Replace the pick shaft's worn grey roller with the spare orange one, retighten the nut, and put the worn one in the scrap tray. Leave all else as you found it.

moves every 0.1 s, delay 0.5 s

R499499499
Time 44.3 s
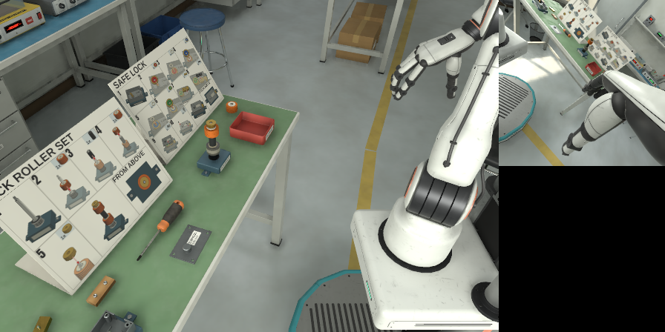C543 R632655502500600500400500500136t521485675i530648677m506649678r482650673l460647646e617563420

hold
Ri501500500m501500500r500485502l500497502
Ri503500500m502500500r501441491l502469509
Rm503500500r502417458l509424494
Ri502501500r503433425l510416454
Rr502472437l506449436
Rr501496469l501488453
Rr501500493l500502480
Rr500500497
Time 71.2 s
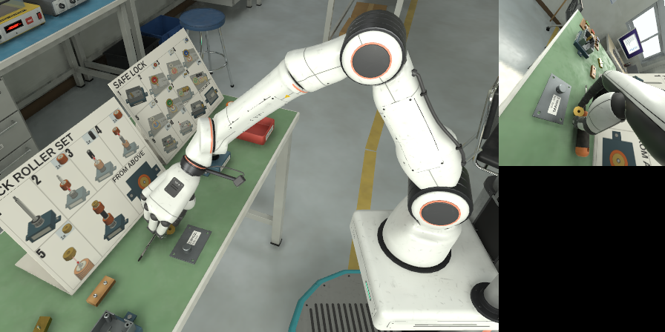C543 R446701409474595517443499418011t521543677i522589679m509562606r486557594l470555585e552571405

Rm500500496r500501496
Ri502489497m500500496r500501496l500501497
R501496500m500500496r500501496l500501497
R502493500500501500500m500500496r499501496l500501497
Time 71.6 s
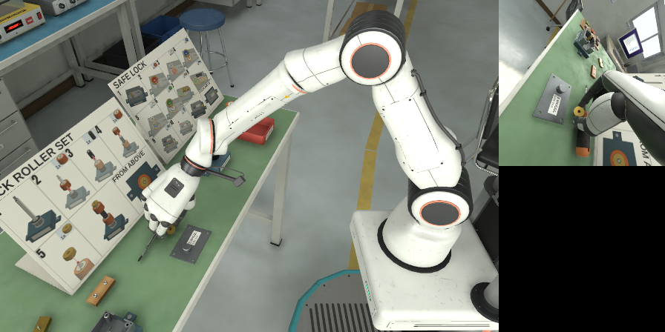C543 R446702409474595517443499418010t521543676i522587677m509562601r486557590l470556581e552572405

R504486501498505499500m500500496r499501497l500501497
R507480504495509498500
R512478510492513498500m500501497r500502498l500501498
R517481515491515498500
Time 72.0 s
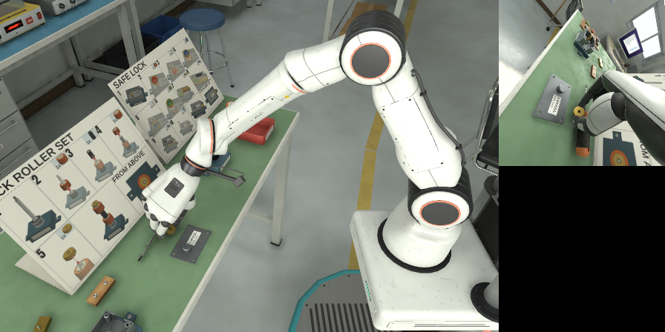C543 R446702409474595517443499418010t521544676i522588678m509562596r486557586l470557577e552572405

R520485519491515497500
R521488520491515497500
R521492521492515497500
R523494521492515496500
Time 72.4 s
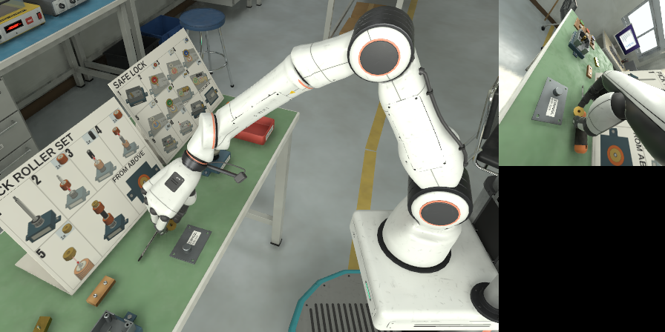C543 R447696410477596515437497423010t521544676i522588678m510562591r486558581l469558573e556569404

R523496522491515496500
R522497522491515497500
R523499523491515497500
R523500523492515497500
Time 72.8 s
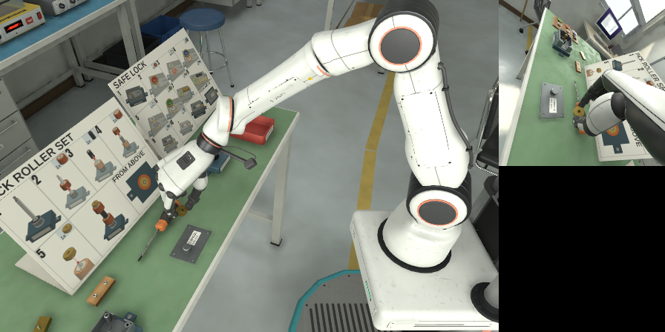C543 R456690417483598506421490440010t521544676i522588678m510563589r486560580l469559572e564565405

R523502522492515496500
R522502522492515496500
R522504523492515496500
R522505523492515497500
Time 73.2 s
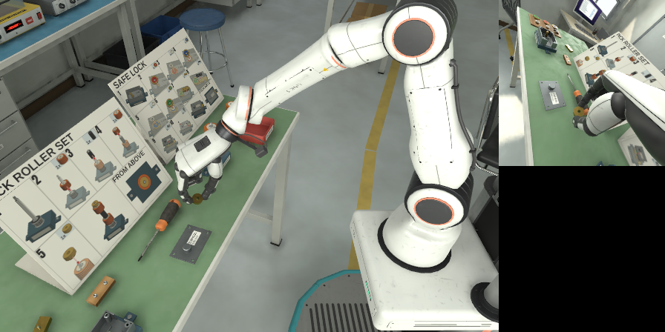C543 R465688427488599495409487462010t521544676i522588678m510563589r486560580l469559572e570563407

R522507522492515497500
R521508522492515496500
R520511522492515496500t502511497m500501500r499501499
R519514521492514497500
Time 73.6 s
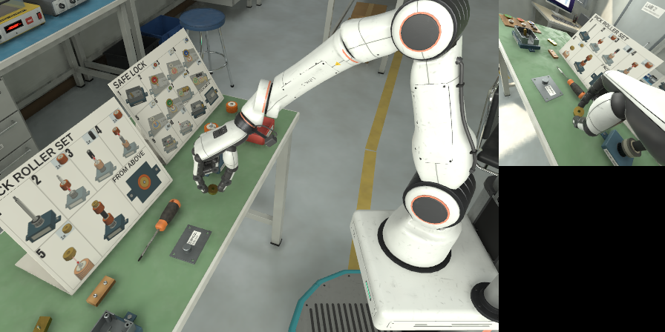C543 R474689435490599486402488483010t521544676i522588678m510563589r486560580l469559572e574562409

R515515518493513497500
R510514513495510497500
R505508506498506498500
hold
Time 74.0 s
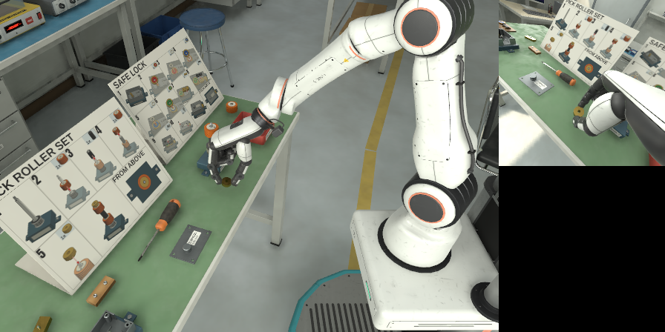C543 R484691446490596473401493510010t521544676i522588678m510563589r486560580l469559572e576562413

R500499499
hold
hold
hold
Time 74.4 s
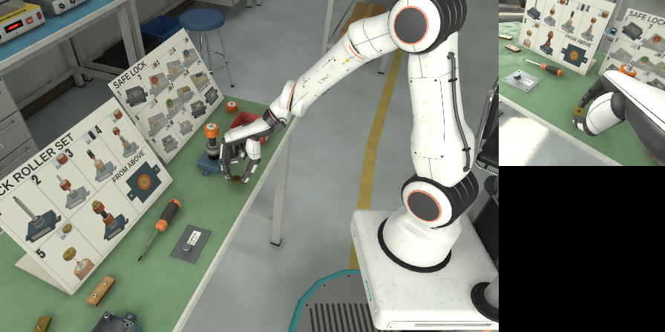C543 R490698453488593464404499529011t522544676i522588678m510564589r485561579l469559572e576564418

R501503500
R501507500
R500508500
R500506499
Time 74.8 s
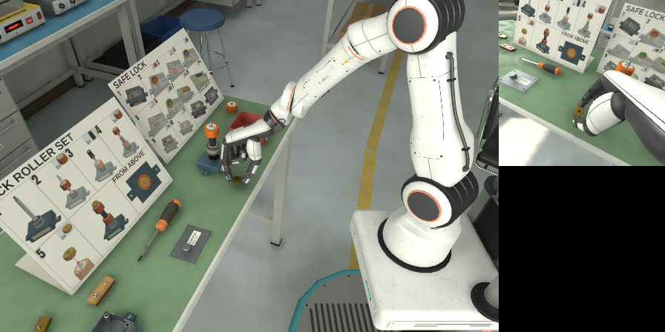C543 R490698454488593464405500531011t522544676i522588678m510564589r485561579l469559572e575564418

R500504499
R501502499t501508498i501492498
Rt500503499i500497499
R500499499t500499500i500501500
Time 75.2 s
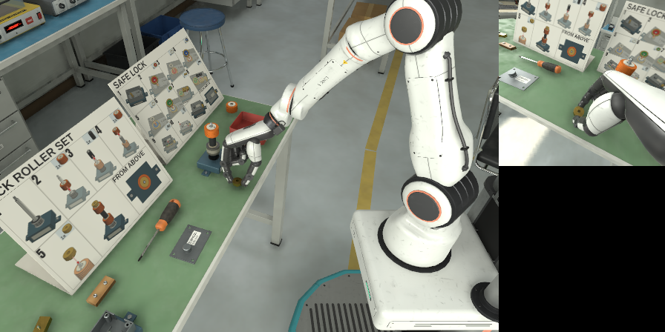C543 R490700454488593465405500531011t522544676i522588678m510564589r485561579l469559572e575565419

R500493499504500499500t500498500i500501500
R500486498509501497500t500498500i500502500
R499479497512501495500t500498500i500502500
R499478495513501495500t500494500i500506500m500500503r500499502l500499502
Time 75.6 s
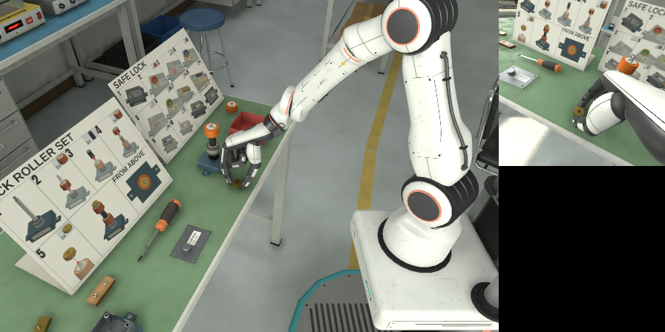C543 R490702454488593465405500531011t522544676i522588678m510564589r485561579l469559572e574566420

R498478496514501495500t500493500i500508500m500495506r501495505l501497507
R498478496514501495500i499506500m499499507r500498508l501498505
R498480497512501495500m499500509r500499505l501497505
R499485497510500496500t500499501m500500509r500500503l501499506
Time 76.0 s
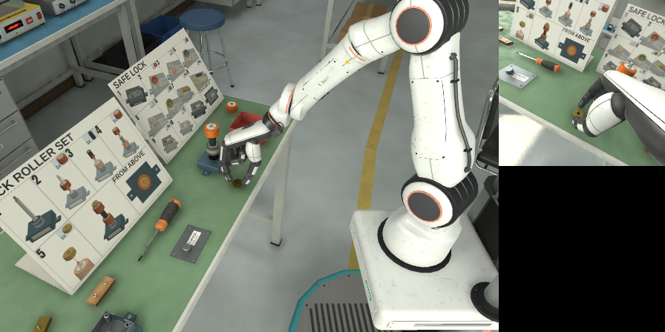C543 R490698454491596473405500532014t522542676i522590678m510564589r485561579l469559572e576563416

R499491499506500498500m500500503r500500503
Rm500500503r500500503l500501504
Rm500500503r500500503l500500502
Rm500500503r500500503
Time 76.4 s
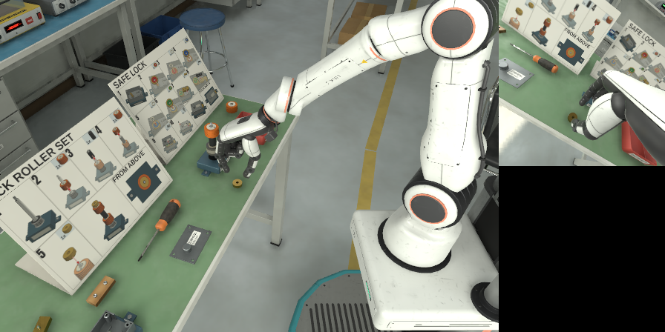C543 R490689453497600493406500534024t522535676i522598678m509562596r486557586l469557577e584559403

Rm500501502r500500503l501500501
hold
hold
Rr500500501
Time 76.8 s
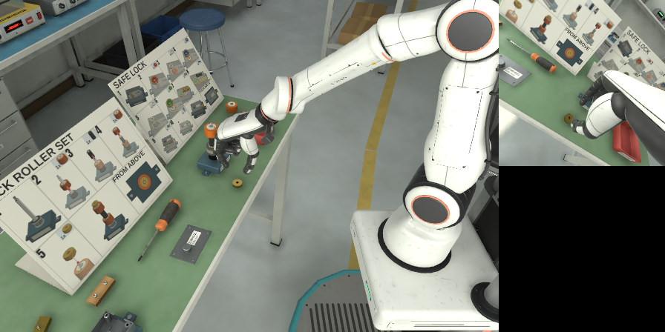C543 R490686453500600500406500534025t522534677i521599678m509562601r486557590l470556583e587558399

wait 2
Rt500498500i500503501m500500502
Rt499488502i501515503m499501514
Rt499471502i504530502m497520549
Rt500461500i509539499m496559566
Rt501465496i506531496m498578551
Ri508517496m503562519
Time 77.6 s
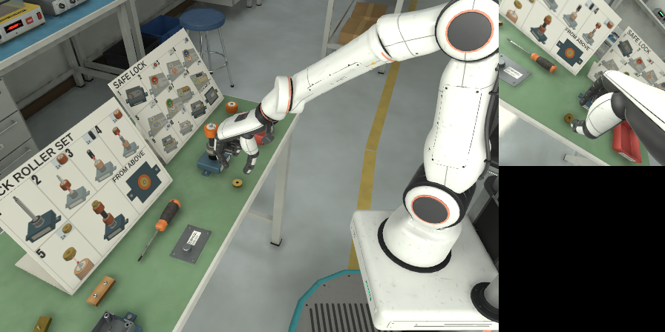C543 R490686454500600500406500534025t522534677i521599678m509562605r486557594l470556585e587558399

Rt500491498m504531502
hold
hold
hold
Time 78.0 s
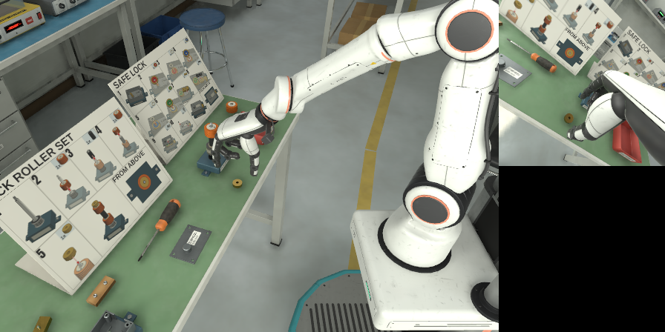C543 R490686454500600500406500534064t521512679i524624681m507571644r486557594l470556585e587558399

hold
hold
hold
hold
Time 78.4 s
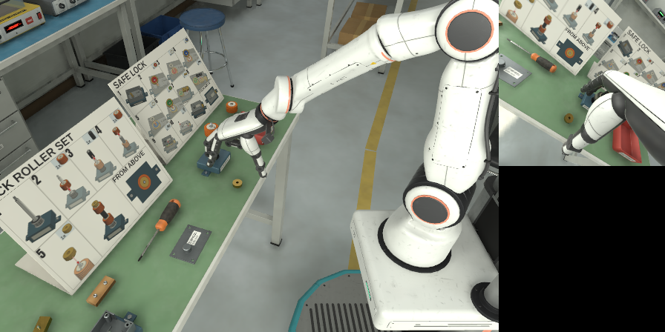C543 R490686454500600500406500534136t521484675i533645678m509648678r486557594l470556585e587558399

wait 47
R500491500t500507502i500501500m500499500
R499481500500501500500t500513502i500495500m500493500
R493472501500504500500t500516501i500490500m500489500
R486469503500507500500t500511500i500490500m500489500
R477467509500509500500t500509499i500491499m500489499
R471468515500510499500t500511500i500490500m500489500
R470471524500511499500t500513500i500490500m500488500
R473476532500511500500t500512500i500489500m500488500
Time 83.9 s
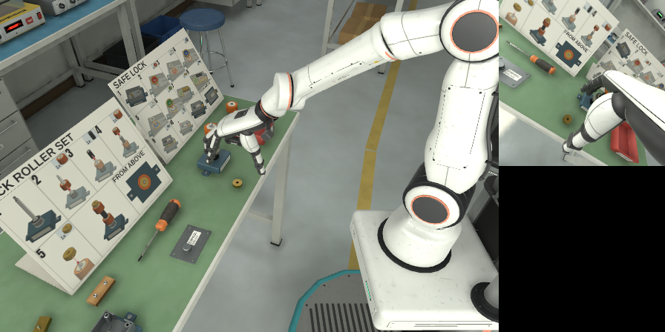C543 R489682454499600500406499535132t522491677i533643679m509646678r486557594l470556585e589557397

R481485538500510501500t500510500i500490500m500488500
R490494542501509501500t500509500i500489500m500488500
R498505536501508500500t500508500i500488500m500488500
R502515522501506500500t500501500i500499500m500499500r500500499
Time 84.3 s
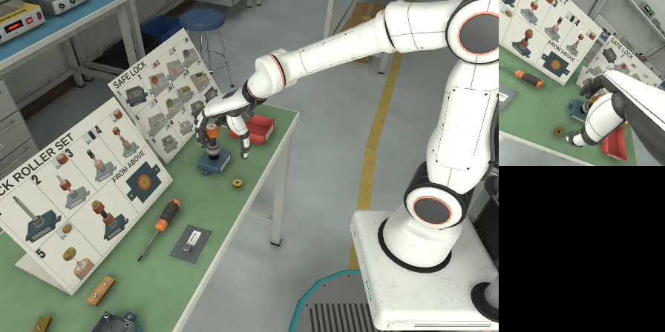C543 R482670456499600500411500545105t522505677i533630678m509632678r486557594l470556585e589557397

R503520509502504501500t500506499i500498499m500497499r500500497l500500497
R502519502t500502500i500494500m500495500r499500500l501500500
R501513499t500507500i500488500m500488500r500500501l500500501
R501506499t500510500i500488500m500489500
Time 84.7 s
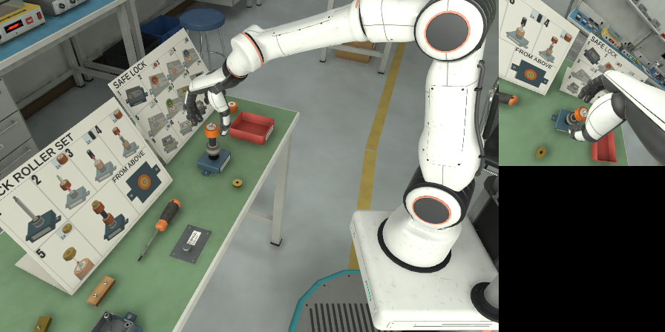C543 R471662470500600499419501558075t522520677i533616678m509617678r486557594l470556585e579560404

Rt500510500i500487500m500488500
Rt500510500i500495500m500490500
Rt500497500i500495500m500495500
Rt500502499i500497499m500499499
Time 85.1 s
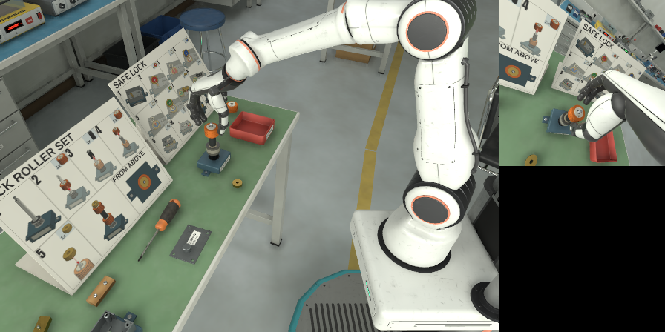C543 R471668479500600499424501565061t522527676i533609678m509609677r486557592l470556583e575561407

Rt500508498i499494499m500498499r500501497l501500497
R502494499t501515497i499493498m500495498r500500496l501501496
R502484499t501515497i499492498m500494498r500500496
R501474500t501515497i499490498m500492498r500500496l501501496
